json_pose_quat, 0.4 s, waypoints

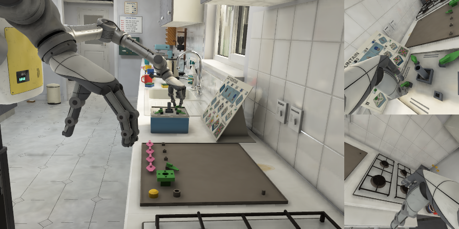R 547 -525 303, 0 0 -100, 98 -18 0, 104, tips 9 -10 133, 25 112 135, 6 113 135, -11 113 131. L 634 545 121, 11 2 -99, -84 54 -8, 10, tips 15 -32 134, 17 -68 135, 7 -48 69, -11 -45 63. Base. Camera 712 -1043 479, -6 97 -25, 100 7 3
{"right": {"position": [0.547, -0.525, 0.303], "rotation": [0.001, 0.767, 0.642, 0.001], "gripper": 0.104, "thumb": [0.009, -0.010, 0.133], "index": [0.025, 0.112, 0.135], "middle": [0.006, 0.113, 0.135], "ring": [-0.011, 0.113, 0.131]}, "left": {"position": [0.634, 0.545, 0.121], "rotation": [0.052, -0.477, 0.877, -0.018], "gripper": 0.010, "thumb": [0.015, -0.032, 0.134], "index": [0.017, -0.068, 0.135], "middle": [0.007, -0.048, 0.069], "ring": [-0.011, -0.045, 0.063]}, "base": [0.000, 0.000, 0.000]}

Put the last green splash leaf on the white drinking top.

{"right": {"middle": [0.007, 0.113, 0.135]}, "left": {"position": [0.634, 0.491, 0.169], "rotation": [0.045, -0.409, 0.911, -0.020], "gripper": 0.011, "thumb": [0.016, -0.030, 0.134], "index": [0.017, -0.071, 0.136], "middle": [0.007, -0.047, 0.079], "ring": [-0.011, -0.044, 0.070]}}
